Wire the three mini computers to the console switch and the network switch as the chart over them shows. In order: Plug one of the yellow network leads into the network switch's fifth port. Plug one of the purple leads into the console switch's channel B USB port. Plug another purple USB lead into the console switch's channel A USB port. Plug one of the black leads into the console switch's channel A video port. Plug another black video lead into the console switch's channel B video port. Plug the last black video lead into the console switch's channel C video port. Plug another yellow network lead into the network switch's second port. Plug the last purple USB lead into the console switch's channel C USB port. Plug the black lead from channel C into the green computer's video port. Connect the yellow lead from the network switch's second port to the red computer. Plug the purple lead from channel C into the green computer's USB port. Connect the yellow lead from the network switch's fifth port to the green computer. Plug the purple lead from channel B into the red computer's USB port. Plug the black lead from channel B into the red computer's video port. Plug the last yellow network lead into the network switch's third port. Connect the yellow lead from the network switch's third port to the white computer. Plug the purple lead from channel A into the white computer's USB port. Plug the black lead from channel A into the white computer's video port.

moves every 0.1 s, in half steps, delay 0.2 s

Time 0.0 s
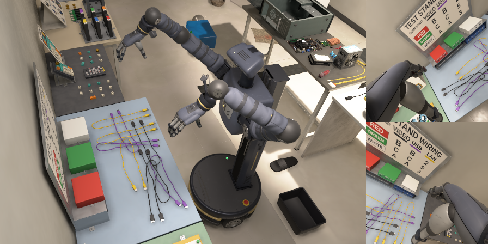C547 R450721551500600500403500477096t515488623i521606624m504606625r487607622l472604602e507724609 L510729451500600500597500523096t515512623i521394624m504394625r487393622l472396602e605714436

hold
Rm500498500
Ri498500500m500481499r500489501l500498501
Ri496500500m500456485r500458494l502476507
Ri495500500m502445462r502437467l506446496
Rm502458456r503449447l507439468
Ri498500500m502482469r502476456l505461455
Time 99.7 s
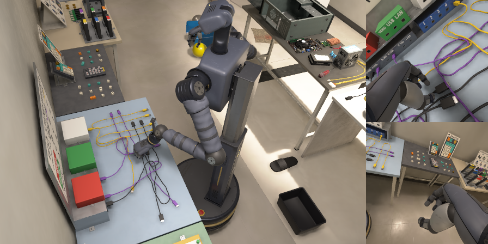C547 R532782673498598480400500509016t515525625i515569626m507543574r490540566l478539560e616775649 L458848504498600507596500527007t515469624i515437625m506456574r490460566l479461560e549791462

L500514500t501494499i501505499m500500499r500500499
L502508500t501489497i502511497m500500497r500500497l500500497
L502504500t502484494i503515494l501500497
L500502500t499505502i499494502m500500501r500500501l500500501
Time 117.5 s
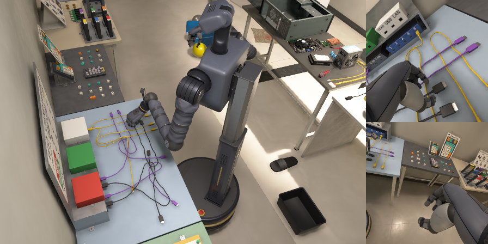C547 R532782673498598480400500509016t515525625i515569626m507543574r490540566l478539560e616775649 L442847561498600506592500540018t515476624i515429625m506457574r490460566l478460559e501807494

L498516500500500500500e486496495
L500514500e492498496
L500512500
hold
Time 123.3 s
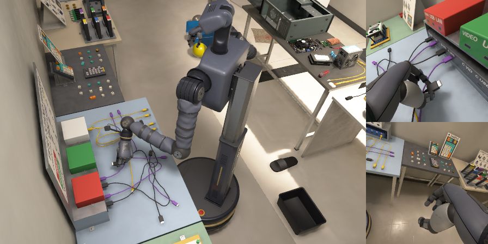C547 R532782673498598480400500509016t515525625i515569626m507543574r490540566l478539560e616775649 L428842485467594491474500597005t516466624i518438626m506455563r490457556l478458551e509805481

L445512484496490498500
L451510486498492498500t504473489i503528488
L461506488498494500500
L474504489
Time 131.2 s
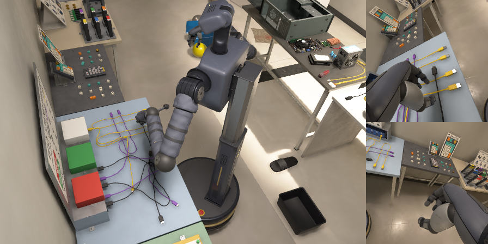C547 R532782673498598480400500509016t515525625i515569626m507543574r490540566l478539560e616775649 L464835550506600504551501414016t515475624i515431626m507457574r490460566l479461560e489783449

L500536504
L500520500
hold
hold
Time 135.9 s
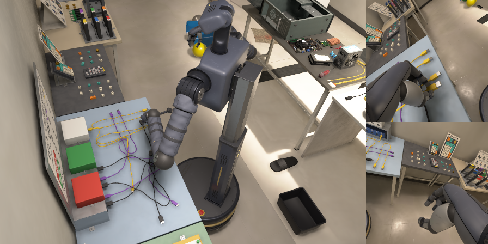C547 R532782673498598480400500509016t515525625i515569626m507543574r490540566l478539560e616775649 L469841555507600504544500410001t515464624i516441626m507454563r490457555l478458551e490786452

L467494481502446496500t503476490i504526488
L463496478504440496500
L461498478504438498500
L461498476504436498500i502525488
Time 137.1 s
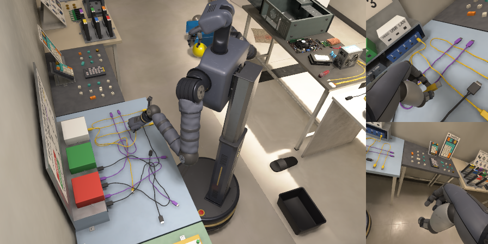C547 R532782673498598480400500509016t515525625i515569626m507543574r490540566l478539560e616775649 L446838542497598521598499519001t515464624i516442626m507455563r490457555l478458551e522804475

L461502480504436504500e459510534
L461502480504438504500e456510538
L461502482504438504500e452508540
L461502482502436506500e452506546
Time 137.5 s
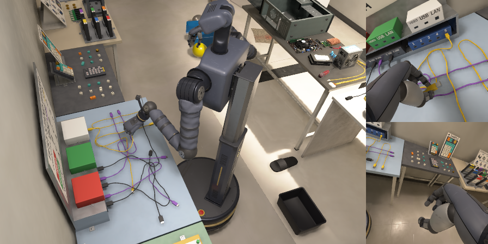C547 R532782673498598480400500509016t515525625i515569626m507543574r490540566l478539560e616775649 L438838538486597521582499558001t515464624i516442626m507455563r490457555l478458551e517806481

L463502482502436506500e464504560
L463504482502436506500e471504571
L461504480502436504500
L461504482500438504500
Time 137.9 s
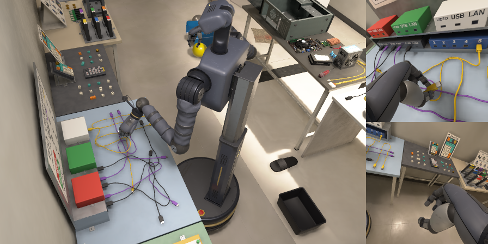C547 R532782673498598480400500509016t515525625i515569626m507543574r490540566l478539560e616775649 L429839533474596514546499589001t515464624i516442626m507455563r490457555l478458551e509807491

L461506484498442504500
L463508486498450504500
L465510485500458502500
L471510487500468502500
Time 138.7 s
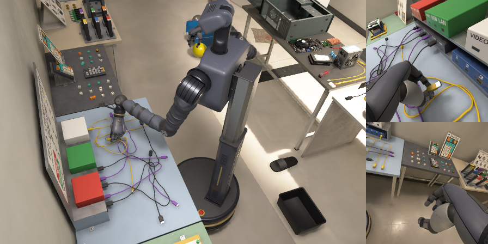C547 R532782673498598480400500509016t515525625i515569626m507543574r490540566l478539560e616775649 L414842526467594492476500597001t515464624i516442626m507455563r490457555l478458551e494804516

hold
L482504493498498500500
L461508488498492500500
L449510484498490500500
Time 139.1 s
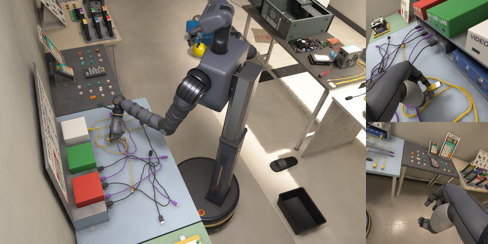C547 R532782673498598480400500509016t515525625i515569626m507543574r490540566l478539560e616775649 L413842526467594491473500596001t515464624i516442626m507455563r490457555l478458551e491803517

L445512482498490498500
L451510484498492500500
L461506486
L474502489500498500500t504476490i504524490
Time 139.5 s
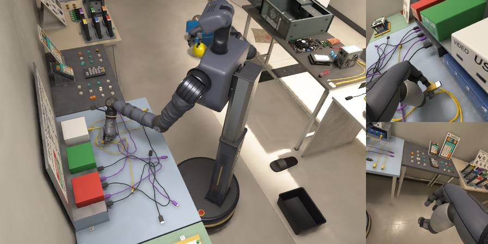C547 R532782673498598480400500509016t515525625i515569626m507543574r490540566l478539560e616775649 L402845522469594487467502594001t515464624i516442626m507455563r490457555l478458551e480798519

L482500493
hold
hold
hold
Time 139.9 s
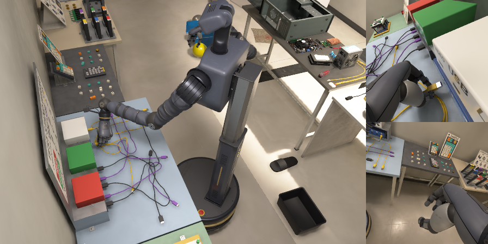C547 R532782673498598480400500509016t515525625i515569626m507543574r490540566l478539560e616775649 L397845520469594486465502594001t516464624i519441626m507455563r490457555l478458551e476795520

L502500494
L504502490
L502502492t506477491i501525489
L498500496
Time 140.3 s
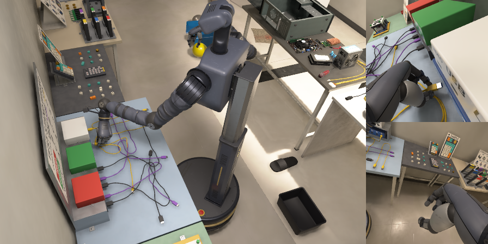C547 R532782673498598480400500509016t515525625i515569626m507543574r490540566l478539560e616775649 L397845520469594486465502594001t515464624i520441626m507455563r490457555l478458551e477796519

L494500498
L494500498i505524490
L494500496
L492498496t502476490
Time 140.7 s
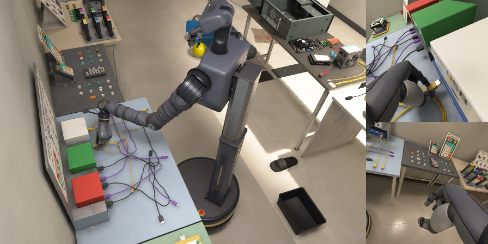C547 R532782673498598480400500509016t515525625i515569626m507543574r490540566l478539560e616775649 L397846519469594486465502594001t518464624i516441626m507455563r490457555l478458551e476796519

L490498496
L490498496
L490498496
hold
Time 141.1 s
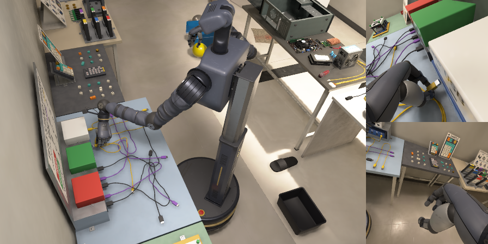C547 R532782673498598480400500509016t515525625i515569626m507543574r490540566l478539560e616775649 L397846519469594486465502594001t517464624i515441626m507455563r490457555l478458551e476795519

hold
L496498498
L502500500
L506500502
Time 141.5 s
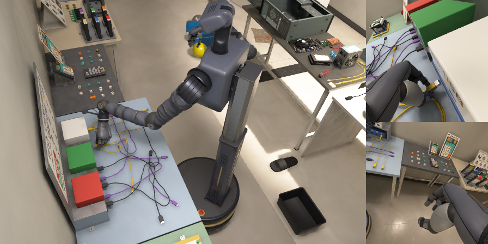C547 R532782673498598480400500509016t515525625i515569626m507543574r490540566l478539560e616775649 L396846518469594486465502594001t516463624i515441626m507455563r490457555l478458551e476795519

L506500504t503477491i505525489e504504494
L506500504
L504498502
Lt501477490
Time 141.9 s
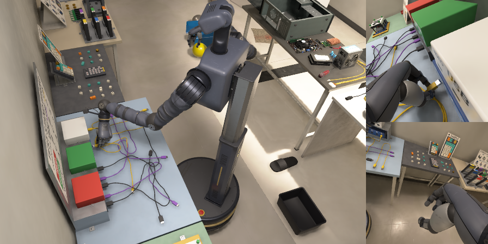C547 R532782673499598480400500509016t515525625i515569626m507543574r490540566l478539560e616775649 L397846519469594486465502594001t518464624i515441626m507455563r490457555l478458551e477796518

hold
hold
L496500510494506498500
L495500516488510497500
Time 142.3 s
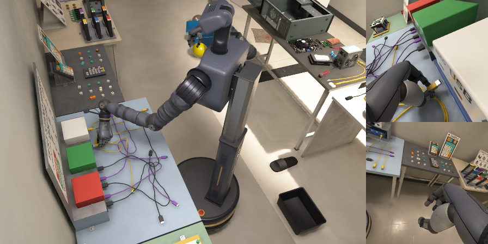C547 R532782673498598480400500509016t515525625i515569626m507543574r490540566l478539560e616775649 L398846519469594486465502594001t518464624i516441626m507455563r490457555l478458551e477796518

L495500512490506496500
L496500504496502498500t500477491
hold
hold
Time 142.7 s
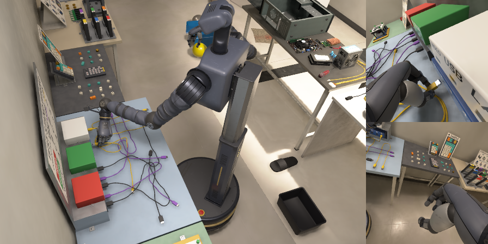C547 R532782673498598480400500509016t515525625i515569626m507543574r490540566l478539560e616775649 L397846521470594482469509595001t517464624i516441626m507455563r490457555l478458551e475795520

hold
hold
L500500498
L500500494
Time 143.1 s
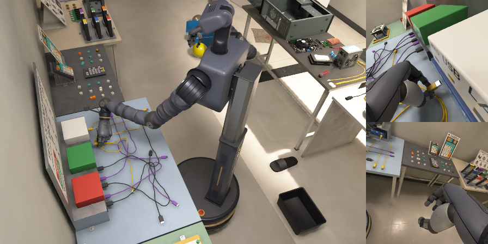C547 R532782673498598480400500509016t515525625i515569626m507543574r490540566l478539560e616775649 L397846521470594482470509595001t516464624i516441626m507455563r490457555l478458551e475795520

L498500494
L496500496
L494500498
L494500498
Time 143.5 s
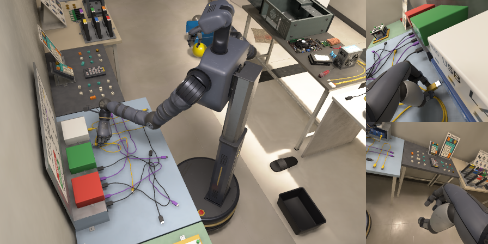C547 R532782673498598480400500509016t515525625i515569626m507543574r490540566l478539560e616775649 L397846520470594482470509595001t516464624i516441626m507455563r490457555l478458551e475795519

L494498498
L494498498
L494500498
L494500496
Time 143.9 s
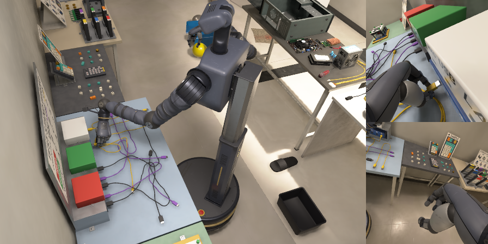C547 R532782673498598480400500509016t515525625i515569626m507543574r490540566l478539560e616775649 L395846520470594482470509595001t516464624i516441626m507455563r490457555l478458551e474794520

hold
hold
hold
hold
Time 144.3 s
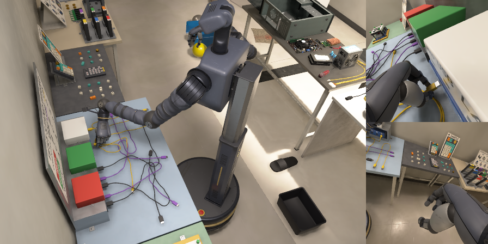C547 R532782673498598480400500509016t515525625i515569626m507543574r490540566l478539560e616775649 L395846520470594482469509595001t515464624i516441626m507455563r490457555l478458551e474794520

hold
hold
hold
hold
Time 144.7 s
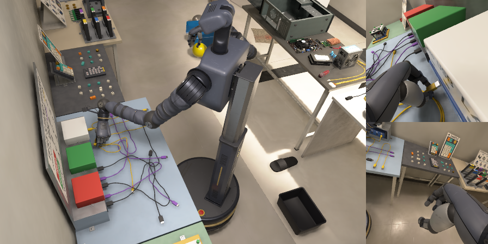C547 R532782673498598480400500509016t515525625i515569626m507543574r490540566l478539560e616775649 L395846520470594482469509595001t514464624i516441626m507455563r490457555l478458551e474794519

hold
hold
hold
hold
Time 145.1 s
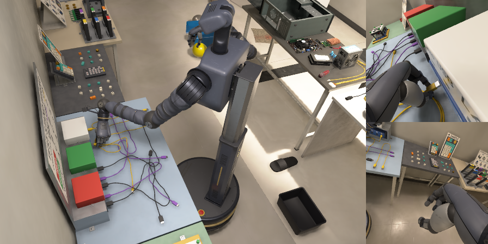C547 R532782673498598480400500509016t515525625i515569626m507543574r490540566l478539560e616775649 L395846520470594482469509595001t514464624i516441626m507455563r490457555l478458551e474794519

L492498500502498494500t504473488i506529486
L490494500505496488500t505469485i507533483
L490490500507496486500t505468485i507534482
L488490501507498484500
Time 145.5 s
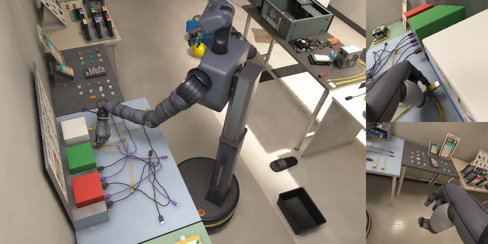C547 R532782673498598480400500509016t515525625i515569626m507543574r490540566l478539560e616775649 L395845520475595483468509594001t514464624i516441626m507455563r490457555l478458551e471792520

L486492499505498486500
L484494499505498488500
L484494499504498492500
L482494499502498496500
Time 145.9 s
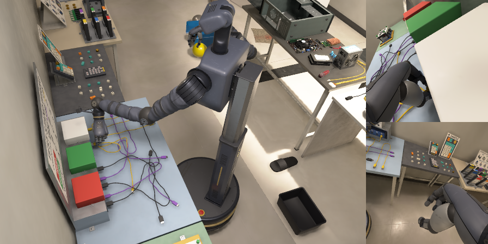C547 R532782673498598480400500509016t515525625i515569626m507543574r490540566l478539560e616775649 L394844520486598487467508594000t514463624i516441626m507455563r490457555l478458551e466788522

L482498499
L480498499
L478498497
L476498497
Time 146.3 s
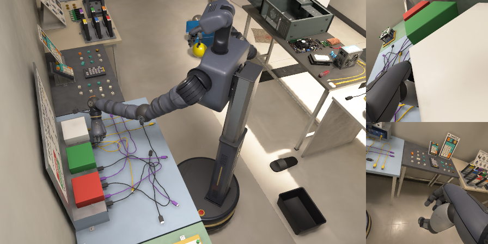C547 R532782673498598480400500509016t515525625i515569626m507543574r490540566l478539560e616775649 L393843520489599487466509594000t514463624i515440626m507455563r490457555l478458551e463784523

L474500497
L476500497
L480500499
hold
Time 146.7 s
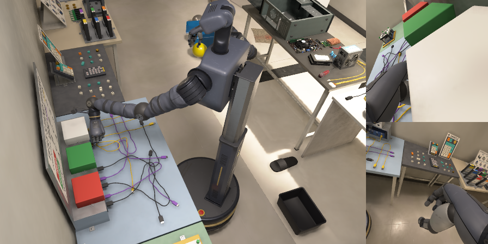C547 R532782673498598480400500509016t515525625i515569626m507543574r490540566l478539560e616775649 L392843520490599487466509593000t512462623i515440626m507455563r490457555l478458551e461782523

hold
hold
L490500498500502502500t503484494i503520493
L496500500500500500500t501500500i500501500
L498500500t500501500i500499500
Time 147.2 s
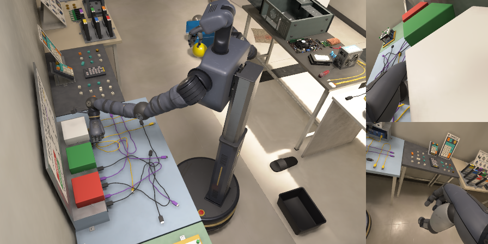C547 R532782673498598480400500509016t515525625i515569626m507543574r490540566l478539560e616775649 L391843520490599487465509593000t512461623i515439626m507455563r490457555l478458551e461782523

Lt500503500i500498500
L500500500t500504500i500498499
Lt501508500i500494499m500500502r500501502l500501501
L506494502t502509500i500493498m500502507r500504503l501503503
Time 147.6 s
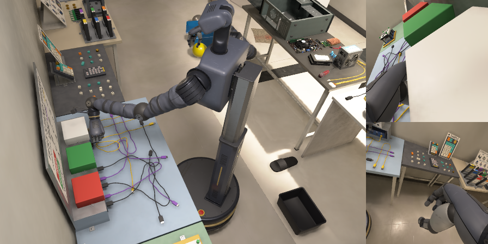C547 R531782673499598480400500509016t515525625i515569626m507543574r490540566l478539560e616775649 L391843520490599487465509593004t512464624i515436627m507454563r490457555l478458551e461783523

L510484504500502500500i500496499m500501505r500501505l501502505
L518474507500510500500t502504501m500501507r500501504
L528464511500518500500t501502501i500501501m499500505r500500507l500500502
L541458518500532500500i500501500m500500502r500501505l500499503
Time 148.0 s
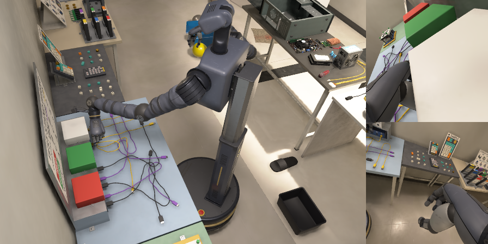C547 R532782673499598480400500509016t515525625i515569626m507543574r490540566l478539560e616775649 L393841520489599487467509594015t514473624i515430625m507456568r490459560l479461555e465787522

L549456528500544500500m500500502
L550466554502554498500m500500502r500500502l500500503
L543480578502560496500i500501500r500500501
L536492597502564496500e536518494
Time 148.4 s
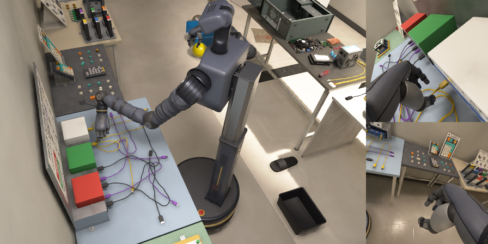C547 R532782673499598480400500509016t515525625i515569626m507543574r490540566l478539560e616775649 L400833524487599490488508599016t514475625i515431625m507456572r490460565l478460558e475795518

L531500607504566496500
L527504609504566494500
L527506609504564494500
L527508607502564494500
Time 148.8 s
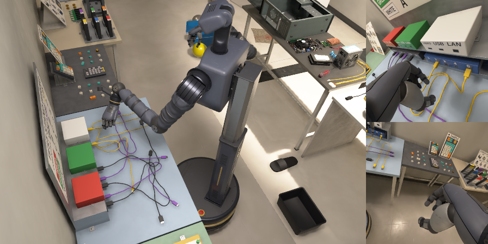C547 R532782673499598480400500509016t515525625i515569626m507543574r490540566l478539560e616775649 L409830547487599500540505591015t514474625i515432625m506456574r490460566l478461559e485800517

L527512607502564494500
L524518601502560494500e498498510
L522524591502552496500e496496508
L515540565502538496500
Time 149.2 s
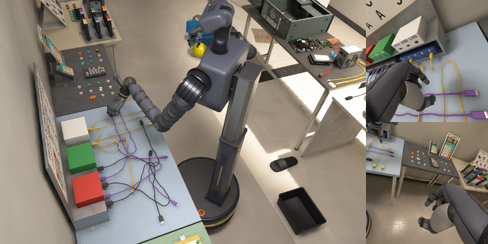C547 R532782673498598480400500509016t515525625i515569626m507543574r490540566l478539560e616775649 L415832568493600504574503567015t514474625i515432625m506456574r490460566l478461559e487800520

L510552538502524498500e494498498
L505550516e486498489
L500536502e490498490
L498518498500500500500e496500496
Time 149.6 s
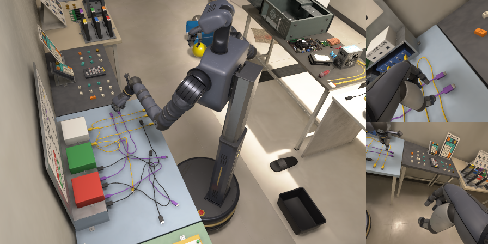C547 R532782673498598480400500509016t515525625i515569626m507543574r490540566l478539560e616775649 L419842583497600506591500541015t514474625i515432625m506456574r490460566l478461559e485799520

hold
L500500500
hold
L500502500
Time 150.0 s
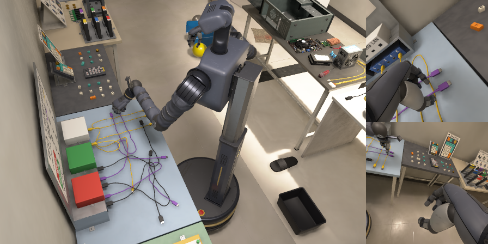C547 R532782673498598480400500509016t515525625i515569626m507543574r490540566l478539560e616775649 L419845583497600506591500541015t514474625i515432625m506456574r490460566l478461559e484799520

L496504506502498500500
L493508514
L491510518500496500500
L491512518500494500500
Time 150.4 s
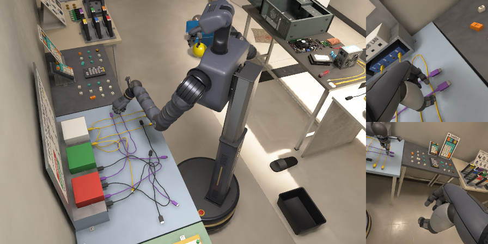C547 R532782673498598480400500509016t515525625i515569626m507543574r490540566l478539560e616775649 L419846584497600507591500541015t514474625i515432625m506456574r490460566l478461559e484799522

L493516514
L494518508
L496518502
L500518500
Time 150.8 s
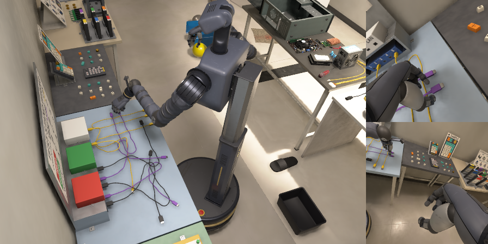C547 R532782673498598480400500509016t515525625i515569626m507543574r490540566l478539560e616775649 L417849588497600507590500544015t514474625i515432625m506456574r490460566l478461559e483797526

L500518500
L502516500
L502512498t501500500
Lt502500500
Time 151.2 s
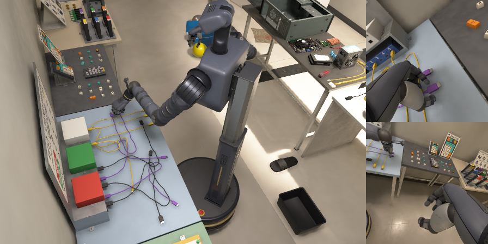C547 R532782673498598480400500509016t515525625i515569626m507543574r490540566l478539560e616775649 L416852588497600507590500544015t514475625i515432625m506456574r490460566l478461559e483797527

L500512498
hold
Lt502496500i500504500
Lt502495500
Lt501495500i500505500
Lt500495500i500506500
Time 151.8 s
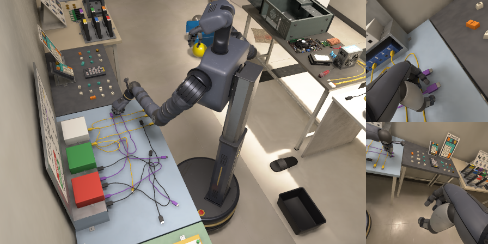C547 R532782673498598480400500509016t515525625i515569626m507543574r490540566l478539560e616775649 L416852588496600507590500544015t514475624i515432625m506456574r490460566l478461559e483797527

Lt500495500
Li501507500
Lt500495500i501508500
Lt500496500i501509499
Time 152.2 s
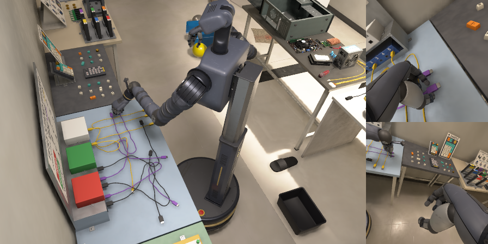C547 R532782673498598480400500509016t515525625i515569626m507543574r490540566l478539560e616775649 L416852588496600507590501544008t515469624i515434626m506456574r490460566l478461559e483797527

Lt500495500i501510499
Lt501495498i502512497
Lt502482493i504524491m500500498r500500498l501500498
Lt504471486i507534483m500500497r500500497
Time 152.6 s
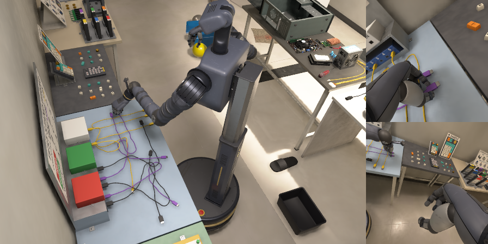C547 R532782673498598480400500509016t515525625i515569626m507543574r490540566l478539560e616775649 L416852588495600507590501544003t515465625i515437627m506456574r490460566l478461559e483797527

Lt504467483i507536481m500500497l501499497
L506504500t504467484i507535482m500500497r500500497
L506496502502500498500m500500497r500500497l500500498
L502486502t504468485m500500497r500500497l500500498
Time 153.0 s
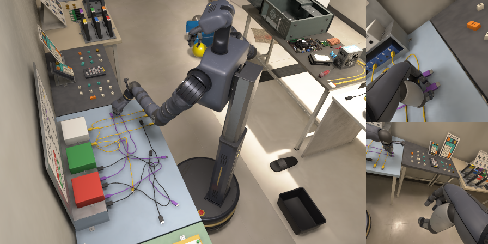C547 R532782673498598480400500509016t515525625i515569626m507543574r490540566l478539560e616775649 L416852588495600507590501544001t515464624i516440626m506456571r490460563l479460556e483797527

L498476500m500500497r500500497l500500498
L500470498
L500470498t505467484m500500497r500499497l500499498
L500480500
